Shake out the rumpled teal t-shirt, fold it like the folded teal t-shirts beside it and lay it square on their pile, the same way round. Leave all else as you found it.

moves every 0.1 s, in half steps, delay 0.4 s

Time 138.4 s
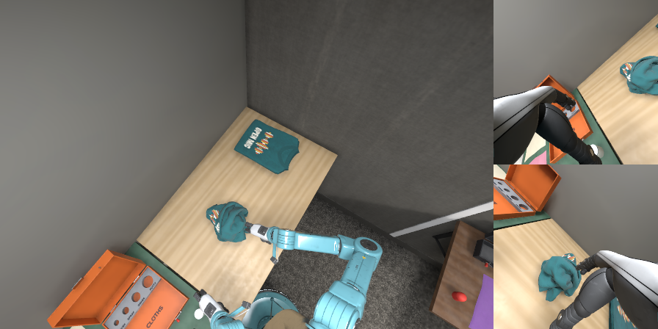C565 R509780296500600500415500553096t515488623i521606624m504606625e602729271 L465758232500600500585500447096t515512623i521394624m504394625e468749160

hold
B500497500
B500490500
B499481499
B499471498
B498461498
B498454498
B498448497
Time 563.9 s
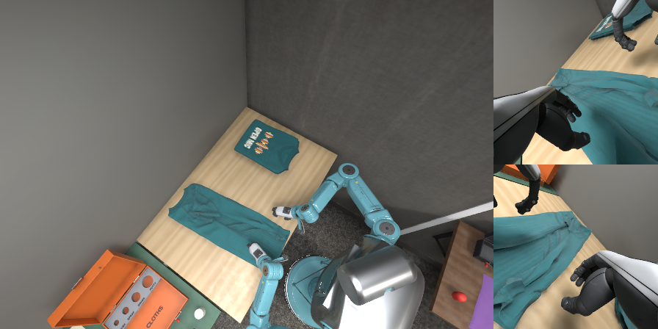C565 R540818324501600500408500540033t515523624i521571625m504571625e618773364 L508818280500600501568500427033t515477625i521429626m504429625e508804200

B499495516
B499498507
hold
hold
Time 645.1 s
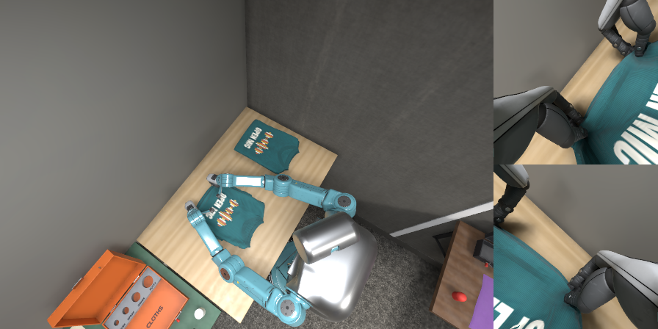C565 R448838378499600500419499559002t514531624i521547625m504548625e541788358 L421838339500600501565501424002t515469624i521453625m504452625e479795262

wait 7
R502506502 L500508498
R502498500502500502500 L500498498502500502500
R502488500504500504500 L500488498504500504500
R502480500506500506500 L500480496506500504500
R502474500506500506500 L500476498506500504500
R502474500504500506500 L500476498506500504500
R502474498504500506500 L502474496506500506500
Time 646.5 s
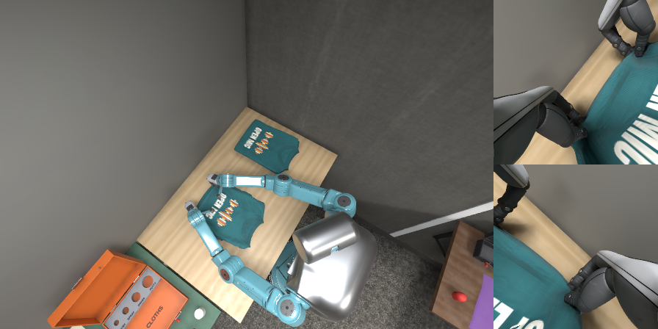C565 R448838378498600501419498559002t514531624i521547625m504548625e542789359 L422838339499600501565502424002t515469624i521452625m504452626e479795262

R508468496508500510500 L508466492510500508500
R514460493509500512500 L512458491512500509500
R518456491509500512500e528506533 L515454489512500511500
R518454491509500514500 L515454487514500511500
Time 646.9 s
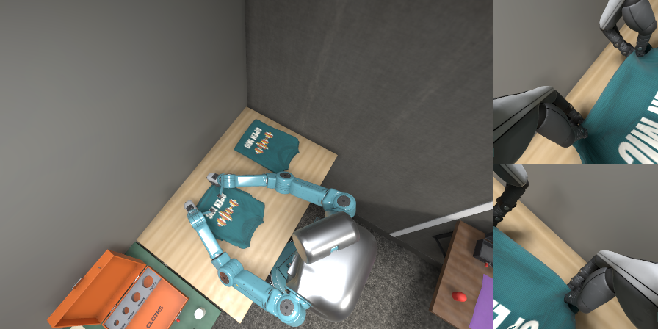C565 R448832378494600505419492559001t514531624i521547624m504547625e544790362 L422832339495600506565507425001t515469624i521452625m504452626e478798258

R518454491509500514500 L517456487514500511500
R518456491509500512500 L515456487514500511500
R521454487509500512500 L519454487512500511500
R525454485510500510500 L523454485510500508500
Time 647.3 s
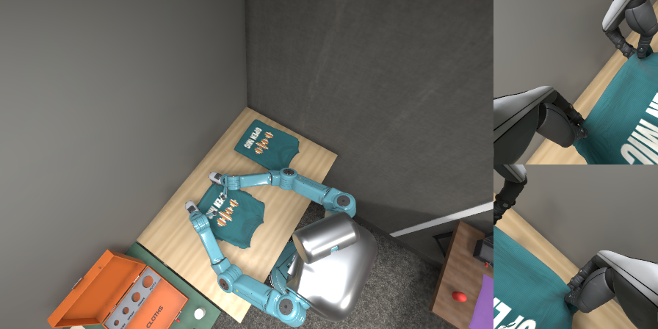C565 R451823377485598511421481558001t514531624i521547625m504547625e549792368 L424823337488598514564518426001t515468624i521452625m504452626e477802252

R527452485508500510500 L525450483510500508500
R525452483508500510500 L527452481512500509500
R525452483508500510500 L527452483512500509500e495504476
R525452483509500512500 L525452483510500508500
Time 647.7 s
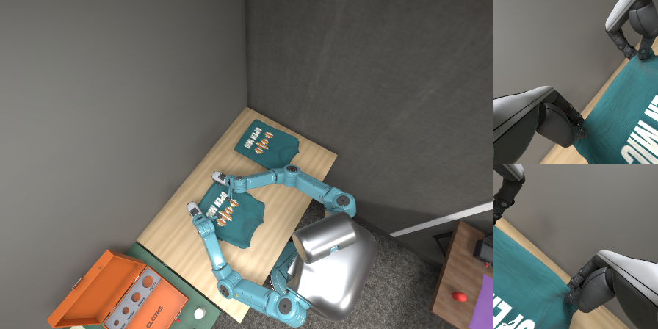C565 R456812374474595519423468556000t514532624i521547625m504547625e555794374 L428812334479595524562531428001t515468624i521452625m504452626e477806245

R527452485509500512500e511490515 L525452483510500510500
R527454483508500510500e509488514 L525454483510500510500
R527454483508500510500e508490510 L527456483510500508500
R527458483508502510500e506492508 L525458483510500506500
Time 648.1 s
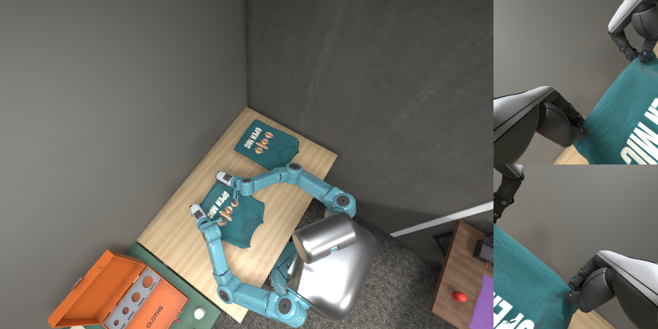C565 R460803371467591523426460554000t514532624i521548625m504547626e557793376 L433803331474592530560540431001t515468624i521452625m504451626e477807241

R527458483508502510500 L527458481510500506500
R527460481508500508500 L527458481510502508500
R527458483508500508500 L527458483510500508500
R527462485508500508500 L525462483508500508500
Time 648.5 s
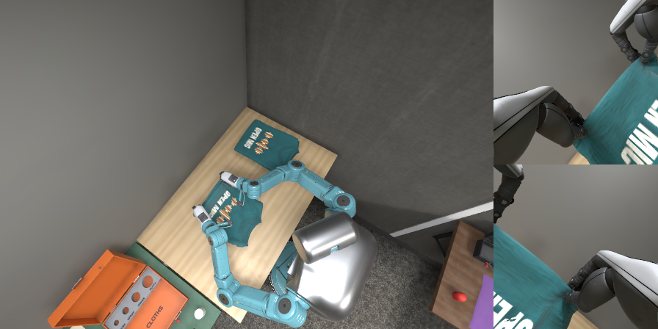C565 R466792368459587529430450551000t514532624i521548625m504547626e559792379 L438793328468587537557549434001t515468624i521452625m504451626e476808238

R516476491504500506500 L516476491506500504500
hold
L500500500
R500502500
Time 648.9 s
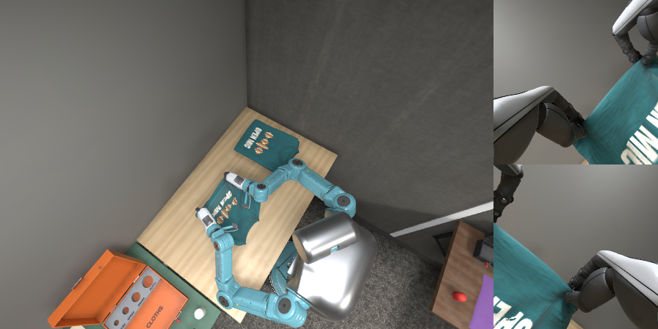C565 R471783364454582534434443548000t514532624i521548625m504547626e560790380 L444783324463582543554557438001t515468624i521452625m504451626e476808236

hold
hold
hold
R500500500
hold
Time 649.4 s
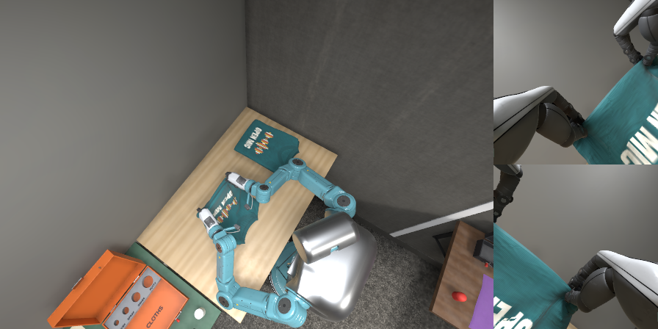C565 R473781364452581534435441548000t514533624i521548625m504547626e560789381 L445781323462581544553559439001t515468624i521452625m504451626e476808236

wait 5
R500492500e500502494 L500494500500500502500e504496500
R502480498502500502500e499506482 L502480498e508486502
R502468498e501500474 L502466498e514474503
R502458500e503490470 L502458498e516462503
R502448500e501480468 L500450498e514454503
R502446500e499474470 L500444498e512452505
R500452500e503472474 L500450500e512454503
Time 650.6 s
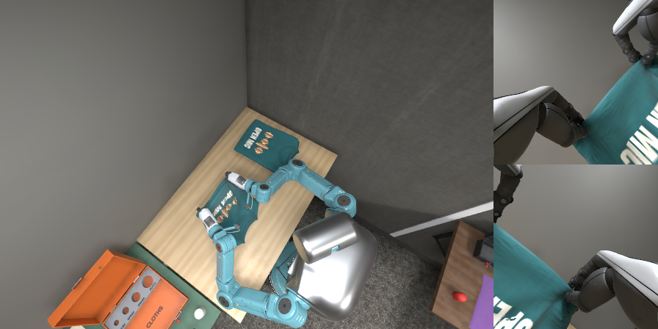C565 R473779363452581535435441548000t514533624i521548625m504547626e560790379 L445779323461581544553559439001t515468624i521452625m504451626e477807236

R500458500e505470478 L502458502e514456499
R500460500e507468480 L500460500e514458497
R500456500e505468480 L500458500e512458497
R500458500e505468480 L500458500e512458499
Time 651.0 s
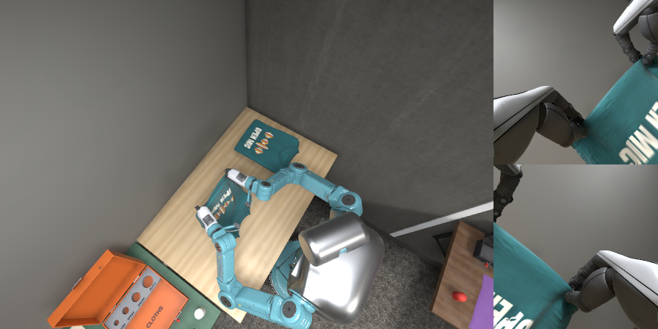C565 R473769363452580535435440547000t514533624i521548625m504547626e560786373 L446769323461581544553559439001t515468624i521452625m504451626e479797237

R500460500e507468480 L500460500e512460497
R500462500e507468480 L500460500e512458497
R500458500e505466480 L500458500e512456499
R500458500e505466480 L500458500e512458499
